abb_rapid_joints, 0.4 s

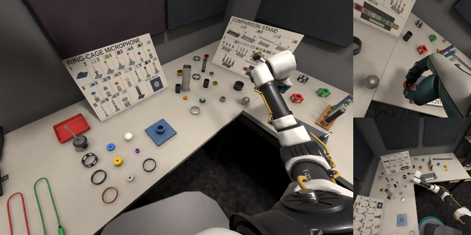R joints 26 48 90 12 -99 67, 453 -604 130, 1 0 -100, 22 -97 0, 18, tips 15 26 124, 23 59 125, 7 60 125, -10 43 56, -22 42 51. Torso joints 304. Base. Head -18 48. Camera 98 -30 597, 58 -20 -79, -31 -95 2
MoveAbsJ [25.7,48.4,89.9,11.8,-99.3,67.0], vmax, fine, tool0;
g_MoveTo 18.5;
Set_thumb [14.9,26.5,124.2];
Set_index [23.4,59.4,125.1];
Set_middle [6.5,60.5,124.6];
Set_ring [-9.9,42.9,55.6];
Set_little [-21.9,41.5,50.9];
Set_torso [303.8];
Set_base [0.0,0.0,0.0];
Set_head [-18.0,48.1];

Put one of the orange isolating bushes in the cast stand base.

MoveAbsJ [18.8,58.5,87.2,19.8,-102.7,84.7], vmax, fine, tool0;
g_MoveTo 3.3;
Set_thumb [14.5,38.1,121.2];
Set_index [23.4,56.4,124.1];
Set_middle [6.1,52.9,121.1];
Set_ring [-10.0,43.1,55.3];
Set_little [-21.5,41.5,50.9];
